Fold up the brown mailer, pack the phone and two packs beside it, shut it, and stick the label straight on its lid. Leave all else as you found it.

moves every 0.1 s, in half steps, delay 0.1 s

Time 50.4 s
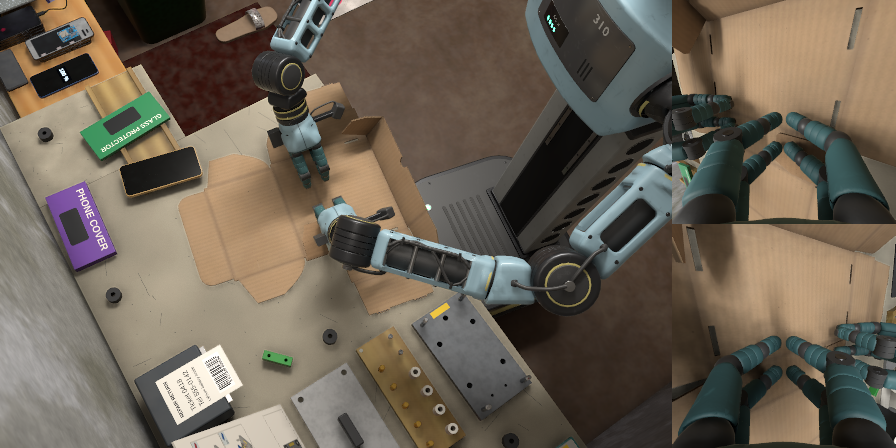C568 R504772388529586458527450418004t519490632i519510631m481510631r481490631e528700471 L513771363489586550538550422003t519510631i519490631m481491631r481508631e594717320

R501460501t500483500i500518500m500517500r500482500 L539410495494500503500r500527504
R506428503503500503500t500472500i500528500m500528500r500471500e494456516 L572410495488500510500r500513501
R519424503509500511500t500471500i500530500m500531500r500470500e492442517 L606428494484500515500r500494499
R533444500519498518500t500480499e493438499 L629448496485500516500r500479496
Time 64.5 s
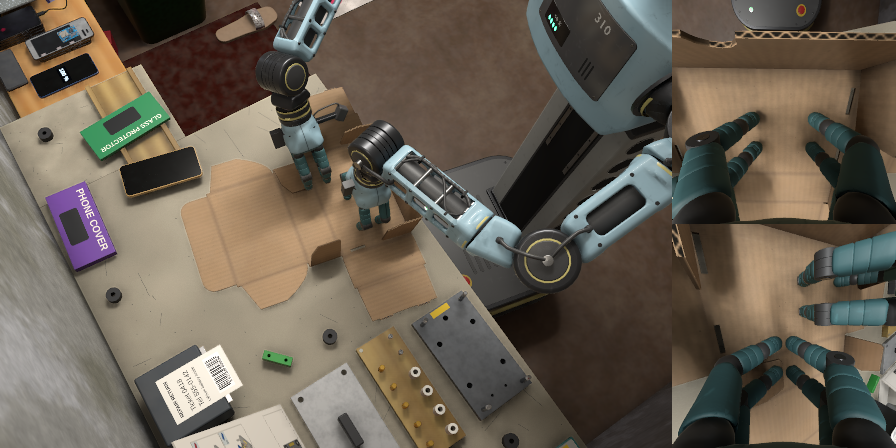C568 R505769386528586457525450417003t519491631i519509631m481510631r481490631e527696470 L527774373500600500536500407050t519532631i519467631m481467631r481533631e587715326

R486388525502500504500t500495500i500505500m500505500r500494501 Lt500502500
R476416524506500514500t500490500i500510500m500509500r500492499
R464450521511500524500i500509500r500494499 Lr500501500
R454480515516500533500
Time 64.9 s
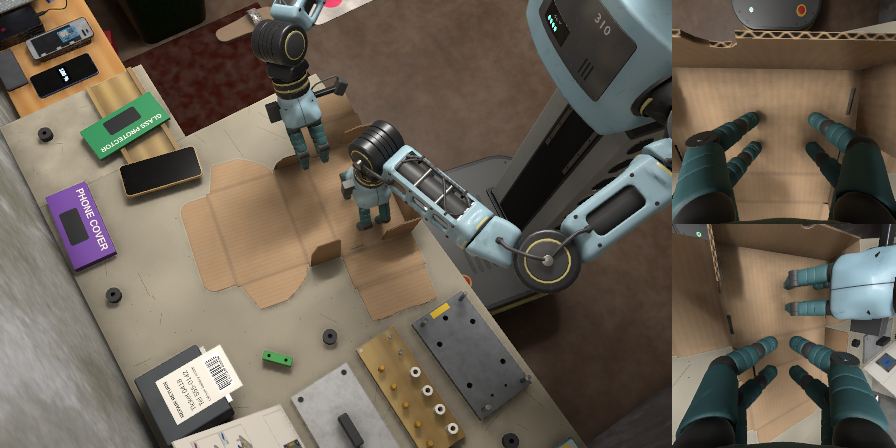C568 R502753390524588458527452416015t519484631i519515631m481515631r481483632e526686475 L527774373500600500536500407050t519533631i519467631m481466631r481533631e587715326

R450498511517502540500 Lt500502501
R448504509517502543500 Lr500500501
R450506511517502543500m500501500
R450506511517502543500e502466480
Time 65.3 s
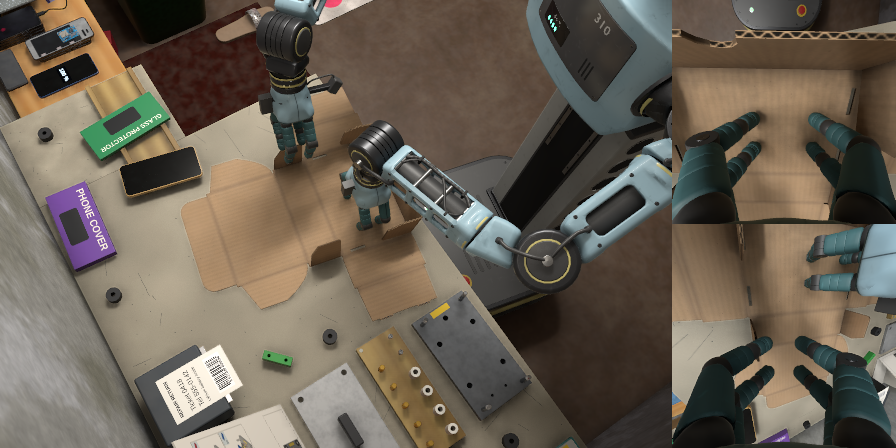C568 R494753392505594466535466413022t519481631i519519631m481519631r481481631e526681475 L527774373500600500536500407050t519533631i519467631m481466631r481533631e587715326

R451506509516502542500e503466479
R462504506513502531500 Lm500498501
hold
R490502499503500508500
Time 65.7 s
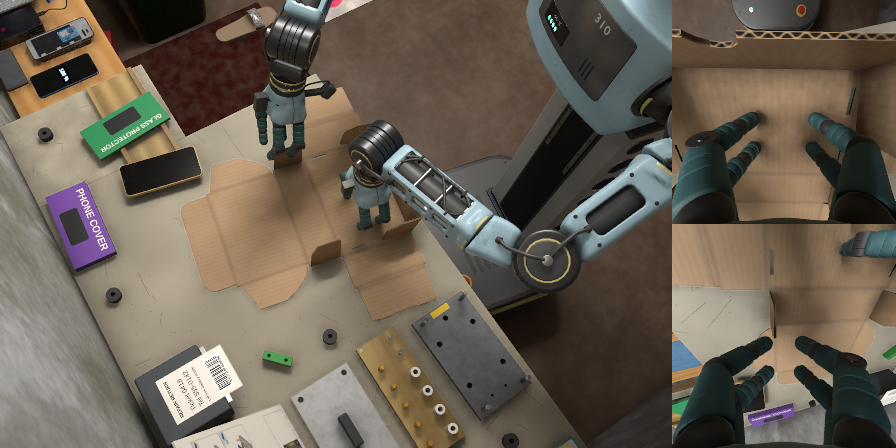C568 R486753394485595473539481410022t519481631i519519631m481519631r481481631e527676473 L527774373500600500536500407050t519533631i519467631m481466631r481533631e587715326

Lm500499500
R499502499501500501500
hold
hold
R500516497
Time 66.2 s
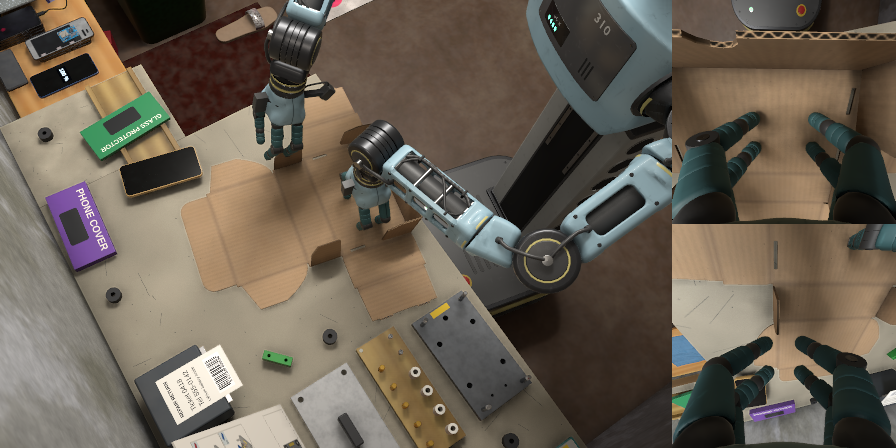C568 R486754394483595474540483410022t519481631i519519631m481519631r481481631e527675472 L527774373500600500536500407050t519533631i519467631m481466631r481533631e587715326

R500534497t500505500i500495500m500495500r500506500
R500548497 Li500500501
R499550499t500505500i500495500m500495500 Li500499500
R500538500t500505500i500495500m500495500r500506500 Lm500500501
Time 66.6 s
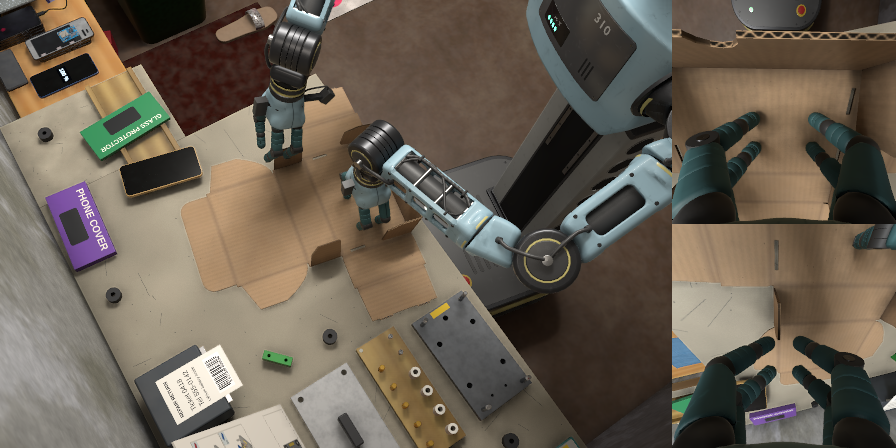C568 R486757394483595475540483410016t519484631i519516631m481516631r481485631e527677471 L527774373500600500536500407050t519533631i519467631m481466631r481533631e587715326

R500522500t500505500i500495500m500495500r500506500
Rt500505500i500495500m500495500r500506500
Rt500505500i500495500m500495500r500506500 L503526497500500500500
Rt500505500i500495500m500495500r500505500
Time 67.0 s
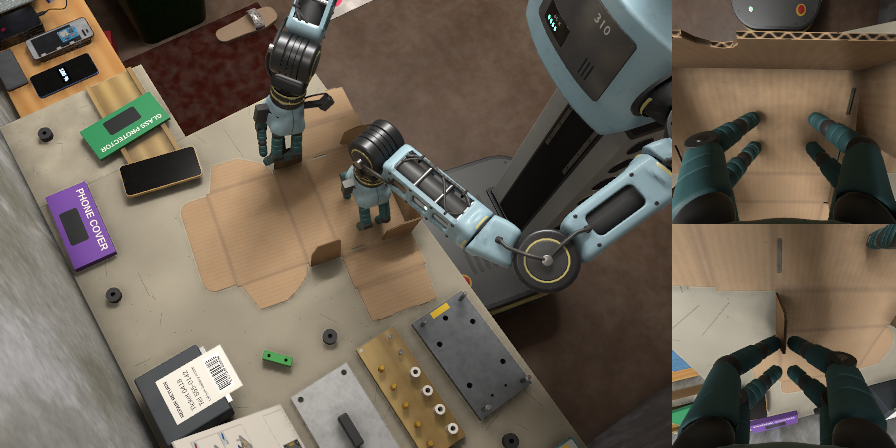C568 R486762394483595475540483410004t519490631i519511631m481511631r481491631e527680470 L527774373500600500536500407050t519533631i519467631m481466631r481533631e587715326

Rt500501500r500501500 Li500500501m500501500
Rt500510495i500482491m500483492r500517491
Rt500521487i500468477m500469478r500531477 Lt500502500r500499500
R507496501t500528480i500460466m500461466r500539465
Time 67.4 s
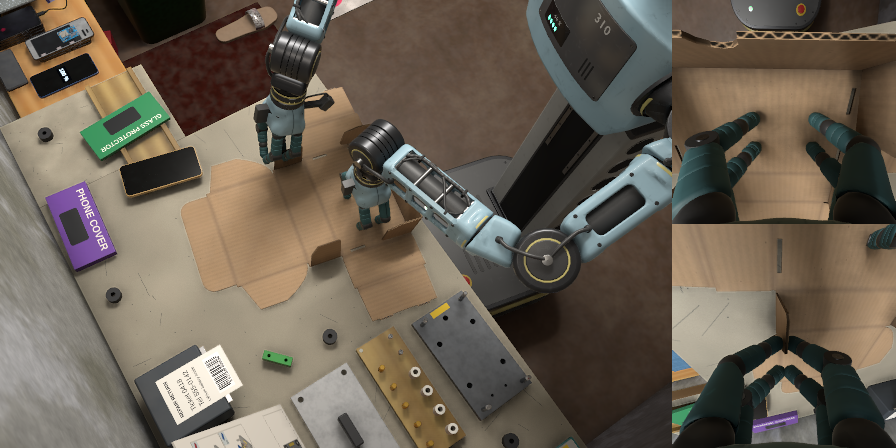C568 R486762394483595475540483410000t519493631i519508632m481506631r481494631e527680470 L527774373500600500536500407050t519533631i519467631m481466631r481533631e587715326

R516490504497500500500r500538466 Li500499501
R527486509496500499500r500539466
R533486511494498497500t500526482
R542490514e503480530
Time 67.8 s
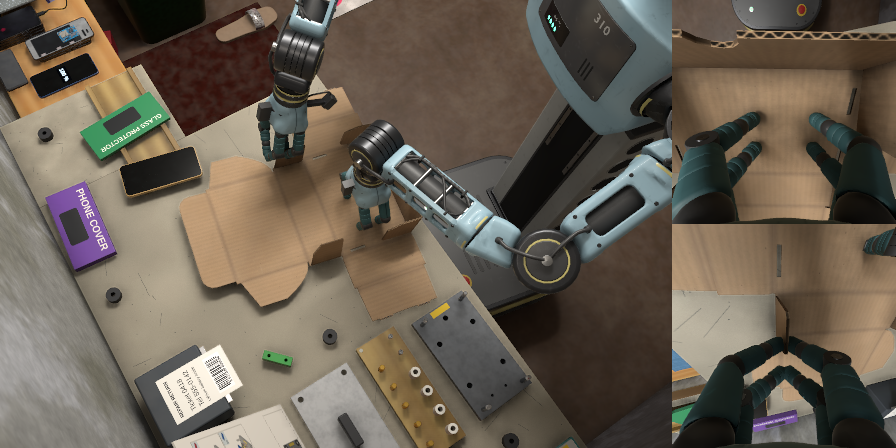C568 R487761394483595474540482410000t518495630i519507631m481505630r481496630e527679472 L527774373500600500536500407050t519533631i519468631m481467631r481534631e587715326

R546494515496498499500
R552500518492498506500e505486542 Lt500501501i500498501
R555504520488498516500e507492555 Lr500498500
R556510522486498525500e507508563
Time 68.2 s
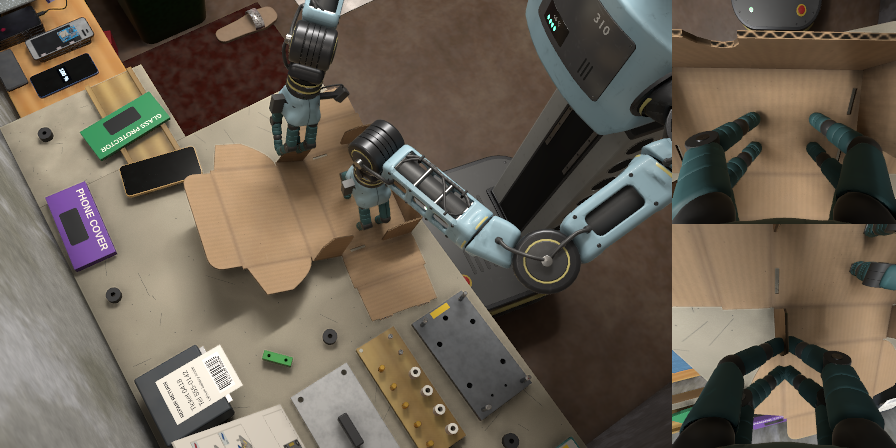C568 R493759397482594470541480411000t518495629i519507631m481505630r481496630e527675478 L527774373500600500536500407050t519534631i519468631m481467631r481534631e587715326

R555512517483496528500e507522561 Lm500501501
R542512511487498520500t501524484i500460465e505524545
hold
Lr500498501
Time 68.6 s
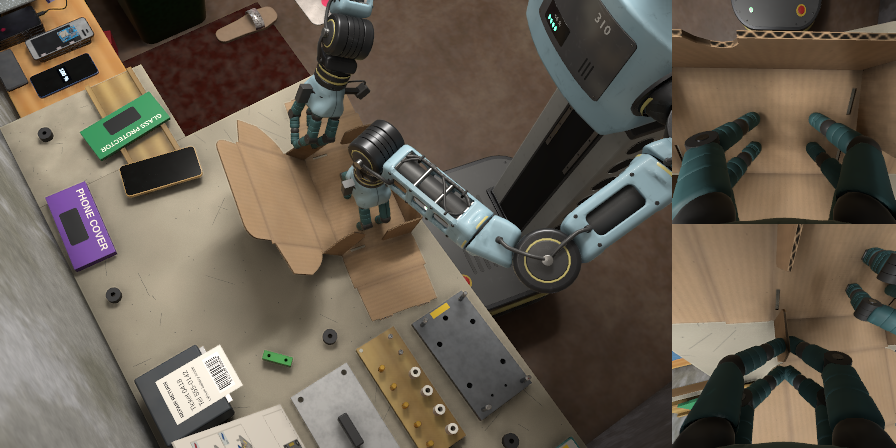C568 R500759400469587463545479413000t518496629i519508631m481505630r481496630e528677487 L527774373500600500536500407050t519533631i519467631m481467631r481534631e587715326

Lm500501501
hold
Lt500501501i500497501
R511510502499498504500 Lr500498500
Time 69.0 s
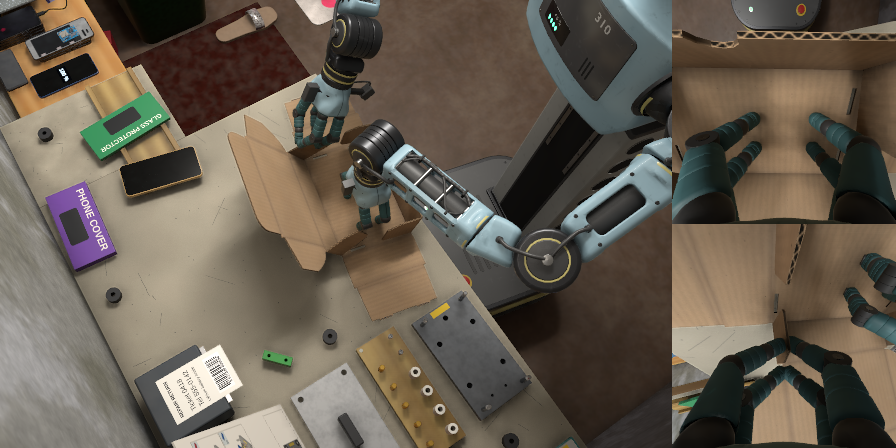C568 R501760400467586461545478413000t518496629i519508631m481505630r481496630e528677488 L527774373500600500536500407050t519533631i519467631m481467631r481533631e587715326

R526516510492498515500
R539522514488498525500t501523485i499459464 Lm500502500
R546528515484498529500 Lr500498500
R540528512484498526500 L503508497500500500500
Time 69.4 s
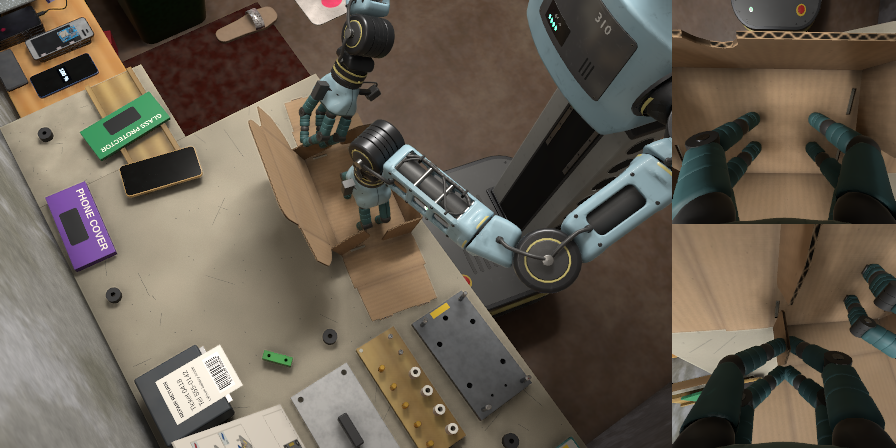C568 R504761401460581458547479415000t518496628i519508631m481505630r481496630e529680491 L527774373500600500536500407050t519533631i519467631m481466631r481533631e587715326

R531528507488498519500 L503474500
R521524503 L503438497t500488500i500511500m500513500r500487500
R514520502 L504402496i500512500r500489500e493460480
Rt501522486i499458463r500538467 L513396474503500503500t500487496i500520495m500518495r500481495e506456464
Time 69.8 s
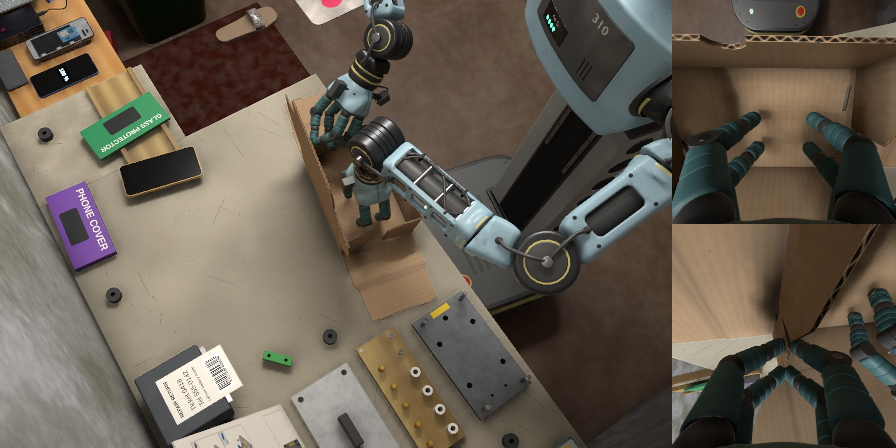C568 R508764403452573452550479416000t518496628i519508631m481505631r481496630e530687496 L527769373500600500536500407040t519527632i519471632m481473631r481527631e587714325

L525420447506500503500t500496500i500505500m500504500r500497500
R503514500503498497500 L532454421509500502500t500491497i500513496m500513496r500488496
Ri499458462 L540490406511500502500t500483494i500523490m500523490r500478490
Rt501522487i499458462 L535508418t500503501i500496501m500496501r500504501
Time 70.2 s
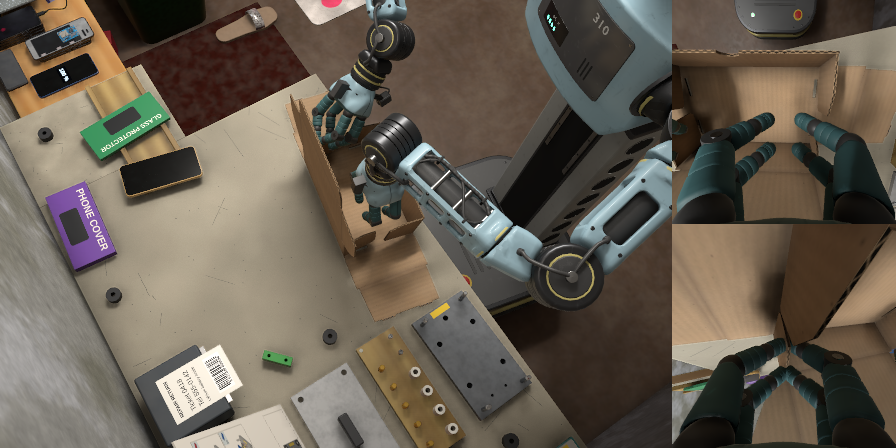C568 R509764403451572451551478417000t518496628i519508631m481506630r481498629e530688496 L531757365498600503536504407014t519516629i519486629m481486629r481514629e590709318

Ri499458462 L523512445m500488504r500512504
Ri499458462
Ri499458462 L504502493500500500500
Ri499458462
